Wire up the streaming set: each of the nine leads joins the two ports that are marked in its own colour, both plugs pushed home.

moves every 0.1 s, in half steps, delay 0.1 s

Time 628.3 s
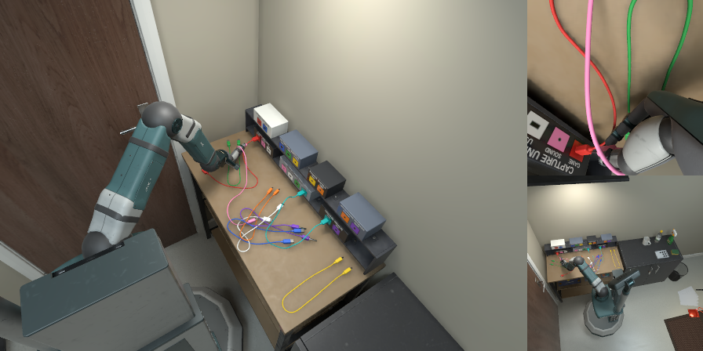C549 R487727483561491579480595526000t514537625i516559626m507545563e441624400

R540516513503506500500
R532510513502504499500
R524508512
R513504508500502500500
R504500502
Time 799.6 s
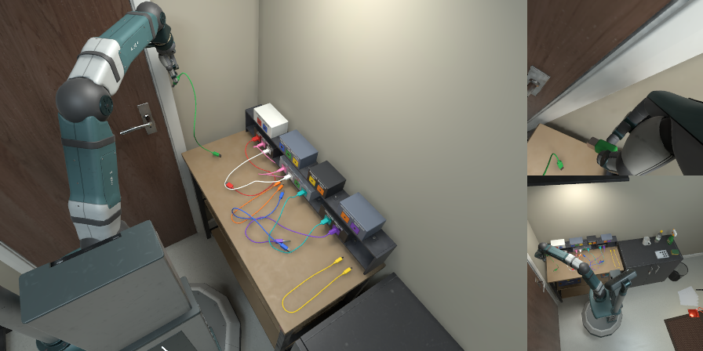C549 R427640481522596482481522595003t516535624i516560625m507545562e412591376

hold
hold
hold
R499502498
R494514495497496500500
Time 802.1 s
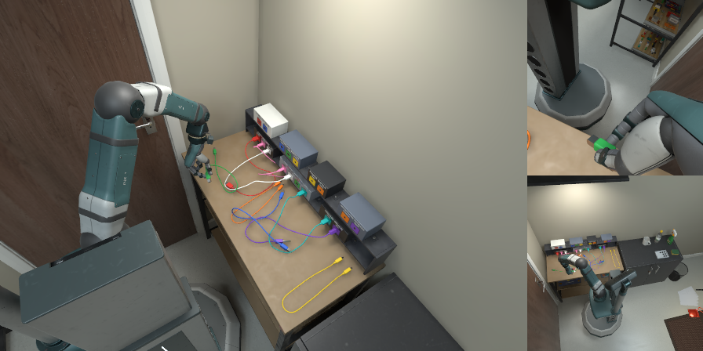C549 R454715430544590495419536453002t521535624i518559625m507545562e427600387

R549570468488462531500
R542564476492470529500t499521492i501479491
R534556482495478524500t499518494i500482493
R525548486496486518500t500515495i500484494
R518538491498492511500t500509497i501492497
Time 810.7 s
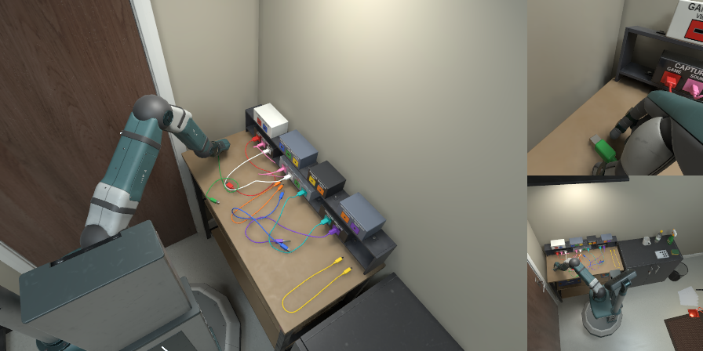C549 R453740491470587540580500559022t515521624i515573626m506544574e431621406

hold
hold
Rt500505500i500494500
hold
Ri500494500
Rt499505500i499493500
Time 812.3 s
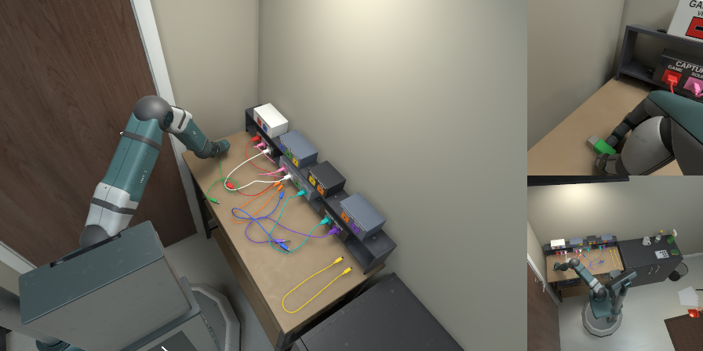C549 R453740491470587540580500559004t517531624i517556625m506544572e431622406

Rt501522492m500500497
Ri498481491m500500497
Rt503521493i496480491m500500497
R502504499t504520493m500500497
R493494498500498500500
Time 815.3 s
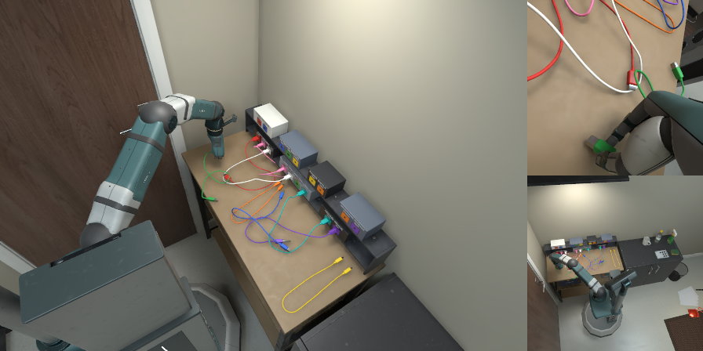C549 R459734481488590543504543410003t517533624i516557625m507545563e434633412

R547506492482534499500
R542508493487524500500t502518493i503481492
R534508495493516500500t501512496i502487495
R523508498497510500500t501507498i502491497
R512506499t501508498
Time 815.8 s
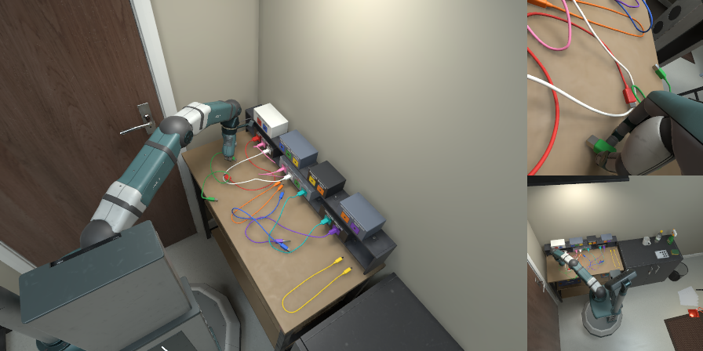C549 R471736479497595532480531407004t517532624i516557625m507545563e440646414

Rt501507498i501492497
R500502500500500500500t500503499i500497499
Rt500500499i499501500
R500500500t500498500i499503500
Rt501496500i500505500
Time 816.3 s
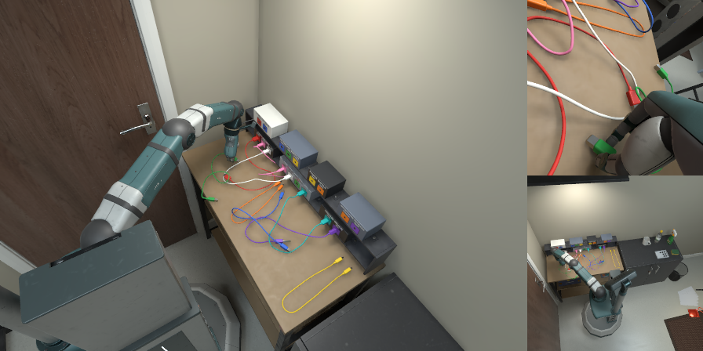C549 R472737479498595532479531407007t517530624i516559625m507545563e441646414

Rt500491500i500512500m500499504
Rt499493500i500510500
Rt498496500m500499508
Rm500499507
Rm500500506
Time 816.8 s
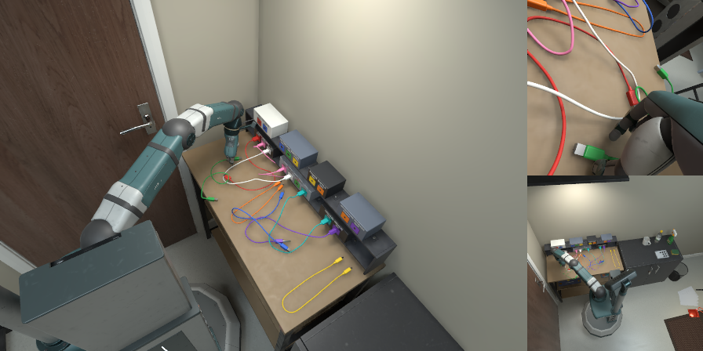C549 R472737479498595532479531407019t516523624i516570625m507543569e441646414

Rm500500504
hold
hold
R497492500t500499500i500502500
R497484500498500501500t500494500i500507500
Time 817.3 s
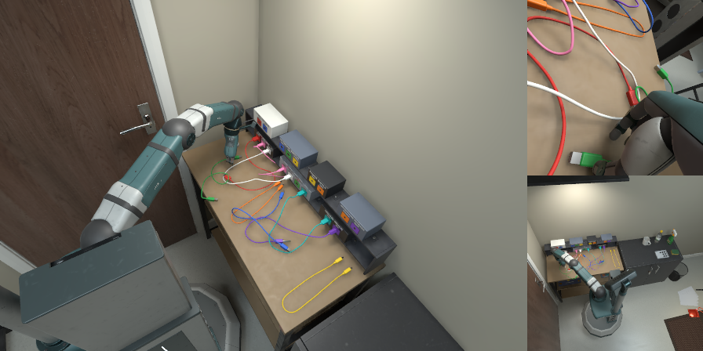C549 R472737479498595532479531407019t515523624i516570625m507543574e440646414

R498474497
R499468496t500494500i500506500
R499458496t500490500i500510500
R501448494500502500500t500494500i500505500
R501444494t500484500i500515500
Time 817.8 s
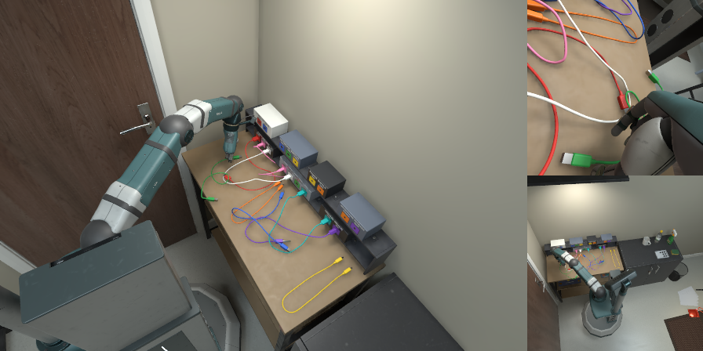C549 R471728478498595531479530407034t515513624i516582625m507543574e440639412

R500442493500498500500t500509500i500493500
R496444488504490502500t500514500i500488500
R492452479510480503500t500513500i500489500
R487466470516468505500t500505500i500493500
R484480465519458506500t500504499i500494499m500500499
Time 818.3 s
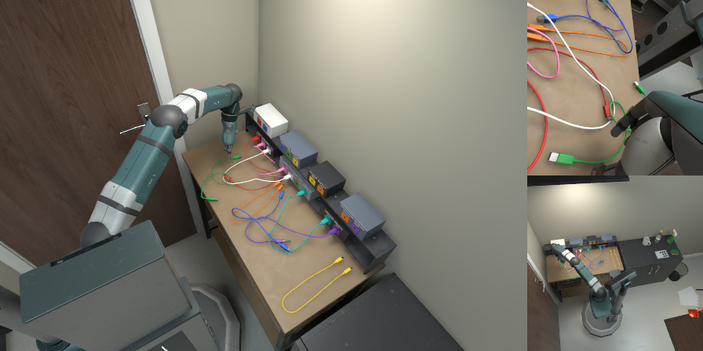C549 R470714475493593536488535407024t515520624i515576626m507543574e437623405

R479490463521450504500t500501500i500495500m500501500
R478496461522446503500t500503500i500496500
R480500460521444502500t500503500i500496500
R478502461520442500500t501513497i501487497m500500497
R477504462520442497500t500503499i500496499m499500500
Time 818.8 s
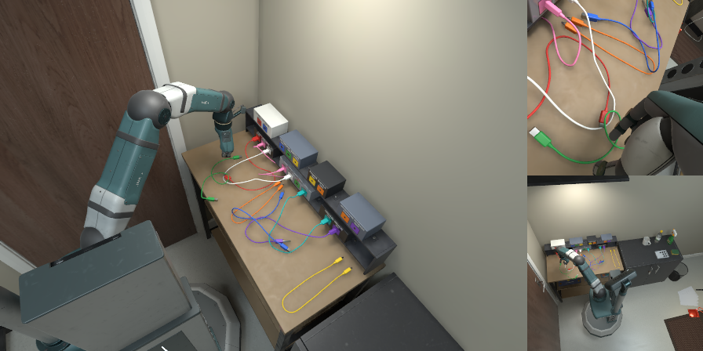C549 R464712464470584545530553421017t515524624i516568625m507544574e433607392

R477506462519442496500t500498501i499503501
R477508462518442494500m500500502
R478510464517440490500
R476510465516442488500t500499500i500502500
R476510465513444488500
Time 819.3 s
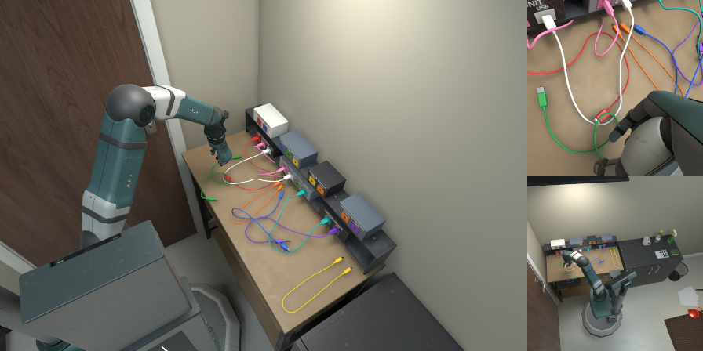C549 R457714454452579537569561460017t515524625i515568626m506544574e429598382

R479510468512446486500
R480510473512450486500
R482510476508458487500
R484508479506462488500
R487508482506468488500
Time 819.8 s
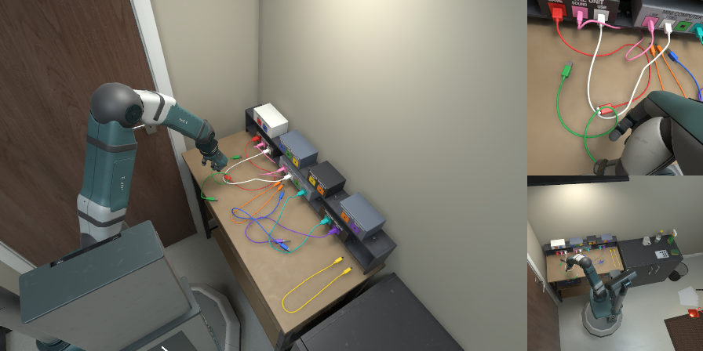C549 R451717446448583521585553502017t515524624i515569625m506544574e426594376

R488506487506474491500
R491504492502486496500
hold
R500500500500500500500
hold
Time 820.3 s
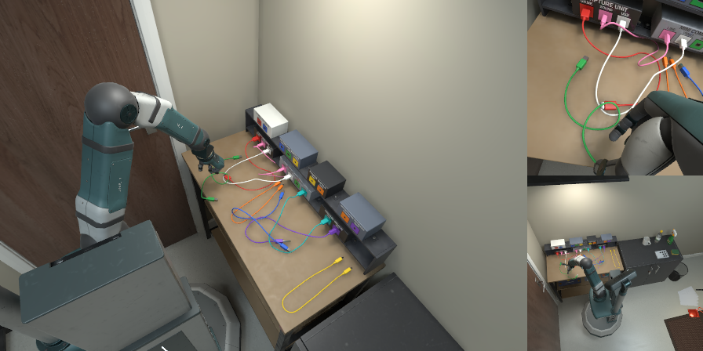C549 R449718443450585516586548517017t515524624i515569625m506544574e425593375

R501496502502498499500t500501500i500499500
R509478508502486493500
R517460520504474489500
R520460530505462484500
R519474538506452478500
R520484543507444472500
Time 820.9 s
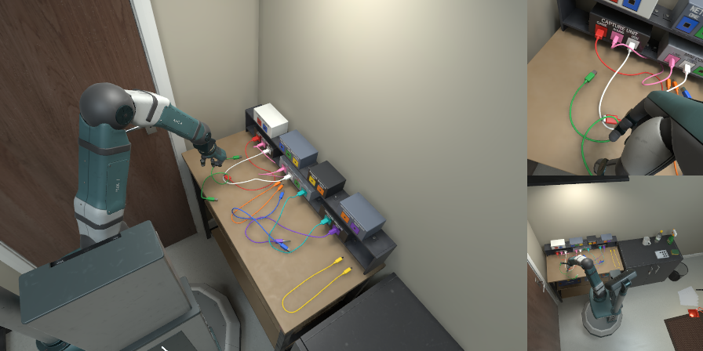C549 R453711447456589508584538538016t515525624i515568625m506544574e424592373

R518490544507442470500
R518494544506444468500
R518498544506444468500
R515504544503444465500
R515506544505446464500
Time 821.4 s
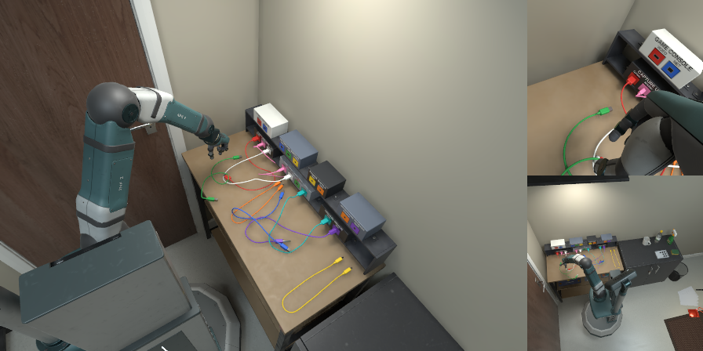C549 R459709459483598496559514579016t515525624i515568625m506544574e426595378

R515510544504448462500
R517512542503448460500
R517516542503450458500
R516520541503452458500
R516524538501454459500
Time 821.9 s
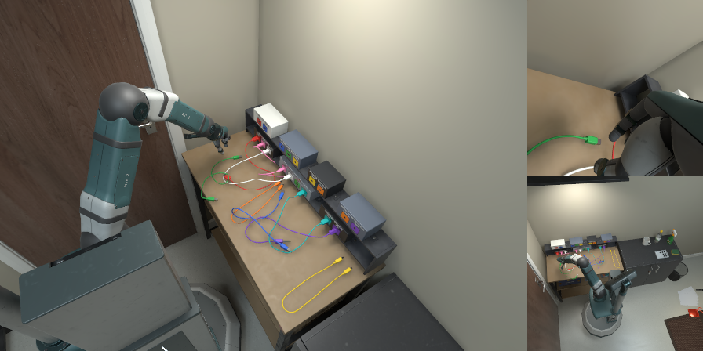C549 R465713471522598500516497599016t515525624i515568625m506544574e427600386

R515526536501458459500
R514530532501464462500
R516532528500470467500
R515536524501476472500
R513540520499480476500
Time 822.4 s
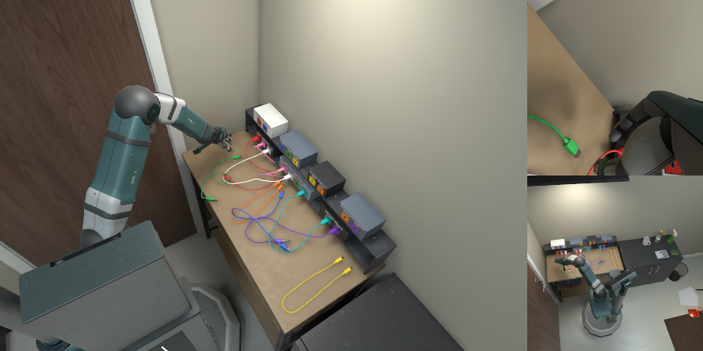C549 R471720480552584513480497598016t515525624i515568625m506544574e430608395

R511538514500486483500
R509534508500494490500
R505520504502498496500
R501506502
R500500500500500500500
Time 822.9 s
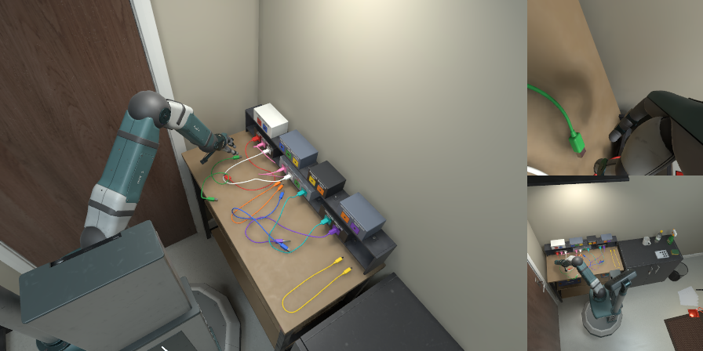C549 R474728483560578518472500596016t515525624i515568625m506544574e432613399

hold
R498504501
R497524500
R496544501500500503500
R497546502
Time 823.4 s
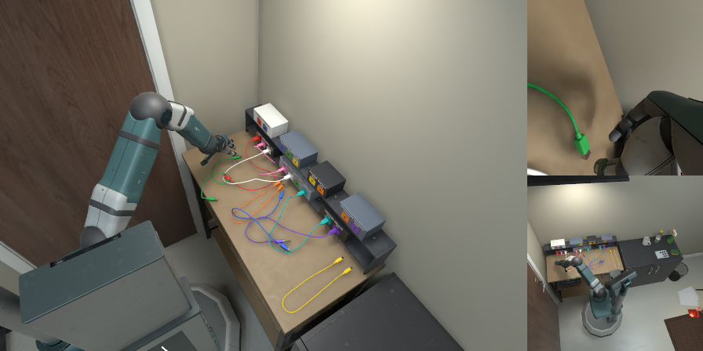C549 R473733484560578517472500596016t515525624i515568625m506544574e433617402

R498540501
R499528498500500500500
R500518500
R500510500
hold
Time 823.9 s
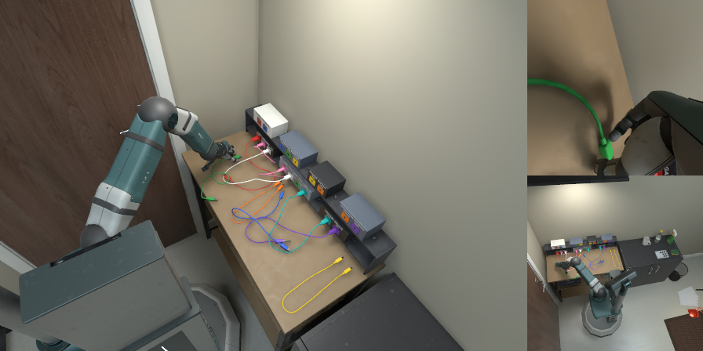C549 R473740484559579517472500596016t515525624i515568625m506544574e435621405

hold
Rt500505500i500495500
hold
Ri500494500
R500500500t500504500i500494500
Rt500504500i501494500
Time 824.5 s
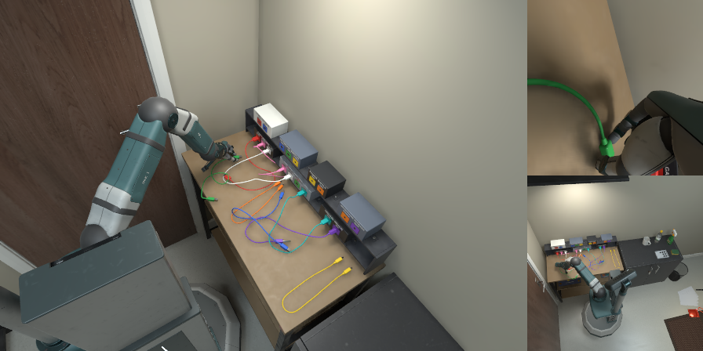C549 R473740484559579517472500596008t515530624i515563626m506544574e434621405

Rt500504500i501493500
Rt500504500i501493500
Rt500502499i500496498
Rt500507498i501492497m500500498
Rt501512496i502488495m500500497
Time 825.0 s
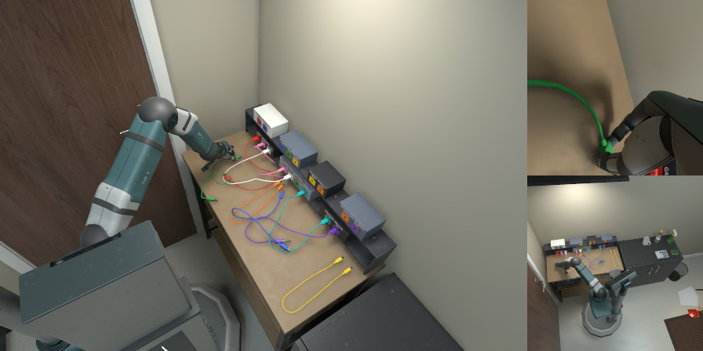C549 R473740484559579517472500596004t515532625i516559626m506544574e434621405

Rt501507498i501493498m500500497
Rt501505498i501494498m500500497
Rt501505499m500500497
Rm500500497
Rm500500497
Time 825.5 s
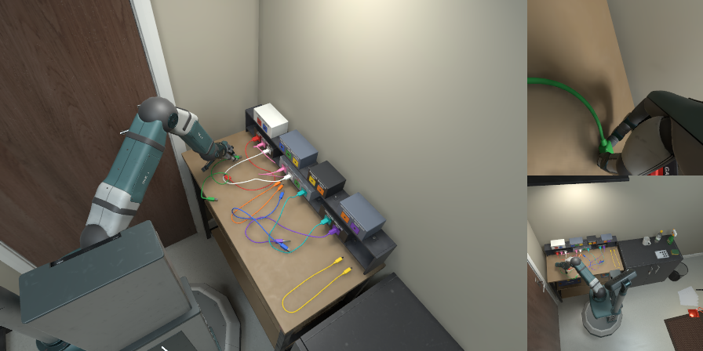C549 R473740484559579517472500596004t515533624i516559626m507544570e434621405

R500500503502498499500
R492504513505490486500t500504499i500496499m500500498
R485506526508480477500t500503499m500500499
R479506538510478473500
R478506547510478473500t501504499m500500501
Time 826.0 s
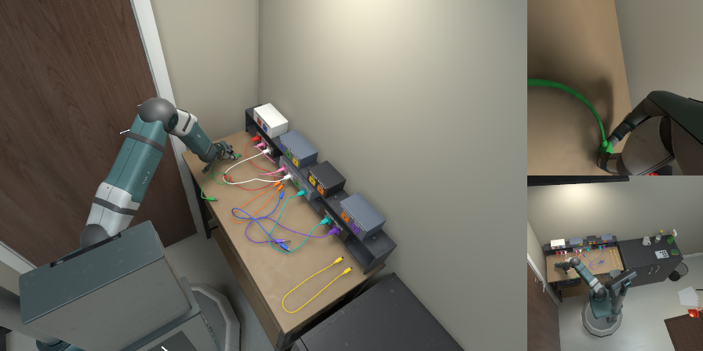C549 R471740489567568528461500592005t515532624i516558626m507544567e433625408

R483506543504478472500t501505499i500497499
R488504537497478470500
R493502530495478466500
R495502526493478465500
R498502527494478465500
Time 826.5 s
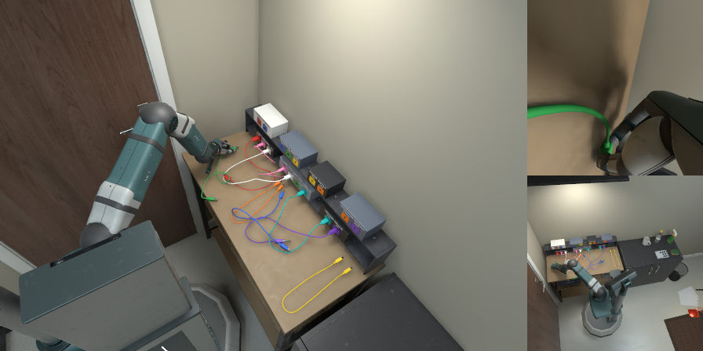C549 R468740498576550542446513583005t515532624i516558625m507544568e431631412

R499502526495480466500
R500502517497488480500t502505499
hold
hold
hold
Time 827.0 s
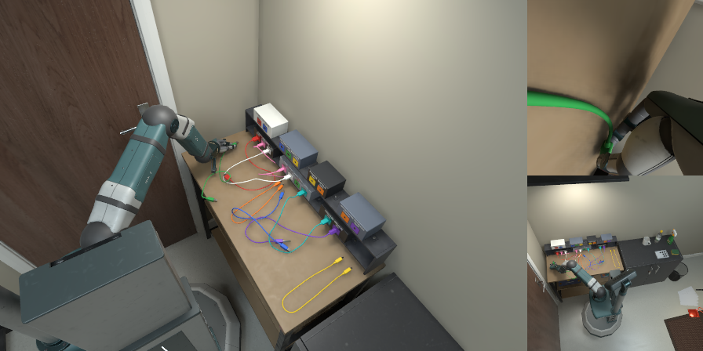C549 R468740503579536549441526576004t515532624i516558626m507544568e430634414

hold
hold
hold
R500502500
hold
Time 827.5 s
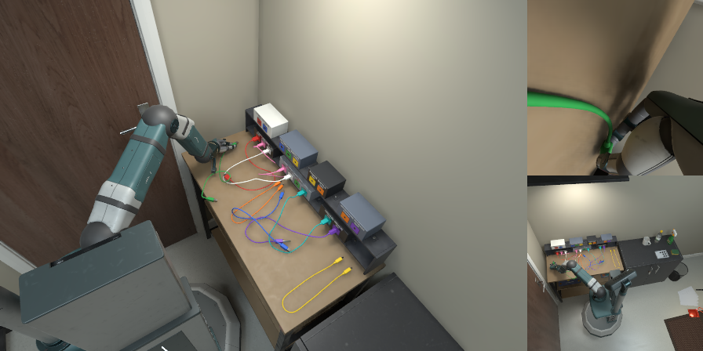C549 R468740503579536549441526576005t515532625i516558626m507544568e430634414

hold
hold
Rt501509497i501494498
Rt502512496i502492497m500500498
Rt502513496i502490497m500500497
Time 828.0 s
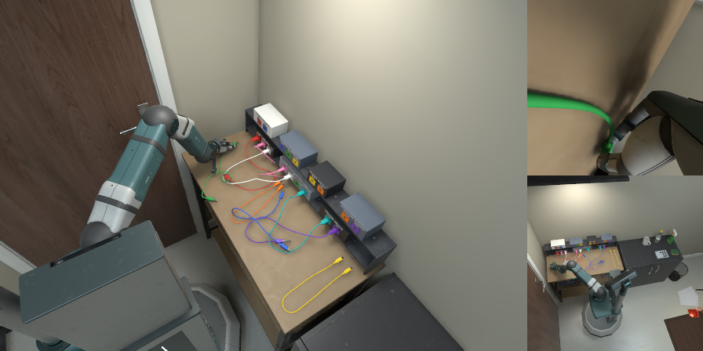C549 R468740503579537549441526576003t515533624i516558625m507544567e431634414

Rt502511497i501491497
Rt502513496i501489496m500500497
Rt503515495i502487495
Rt503519494i503484494m500501498
Rt503521493i503482493
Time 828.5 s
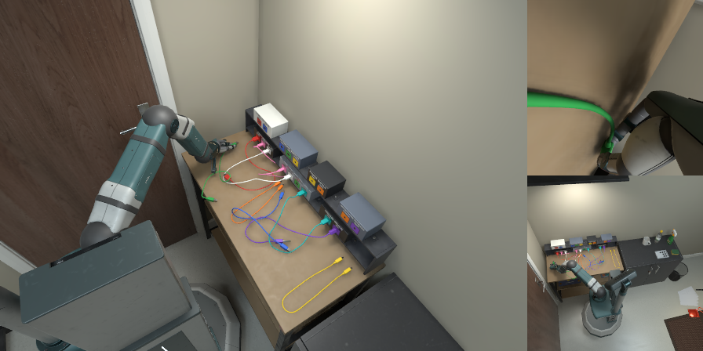C549 R468740503579537549441526576003t515533624i516558625m507545563e430634414

R500498500t504523491i504480491
R499482498
R496462495501500502500i501479491
R489448488503502508500i493480491
R482432483507506512500t510515495i491482492
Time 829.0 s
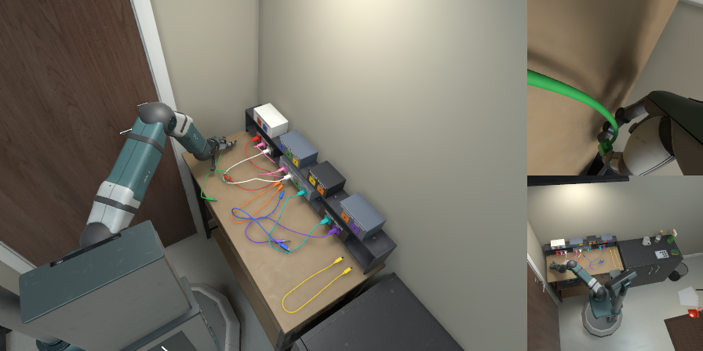C549 R467733502579538549441524577000t510539622i527556625m507545563e429628411

R471432472509508518500t512507498i492487494
R465442466511510524500t510506499i498489496
R462464466512510526500t506512496
R466482468511508524500t501515495i502488496
R481494482506506515500t500517494i502485495
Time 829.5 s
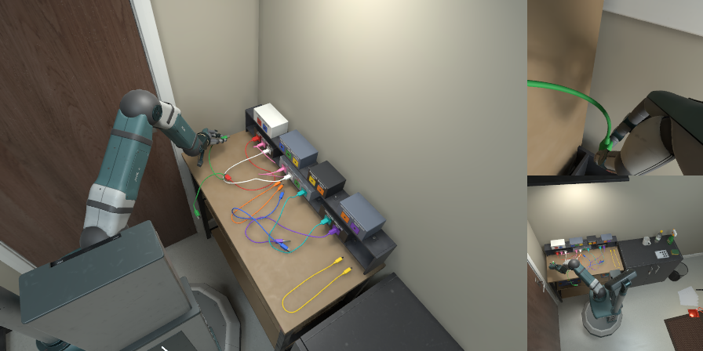C549 R458721493573549547444504583003t520534624i516558626m507545563e425614403

Rt499510497i501491497
R500500500
hold
Rt499509498
hold
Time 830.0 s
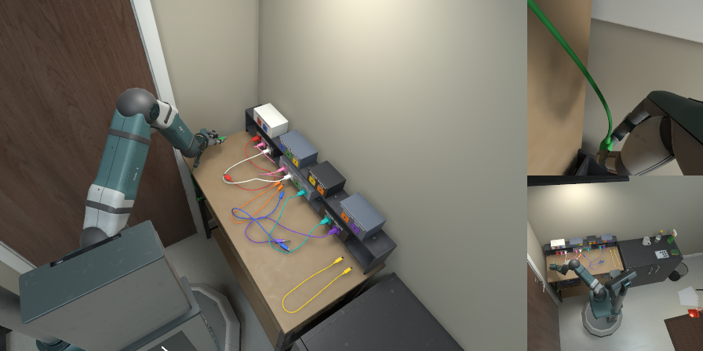C549 R457720493573551547445502584003t519534624i516559626m507545563e424614403

B498500500
B492500500
B484500500
B474500500
B465500500
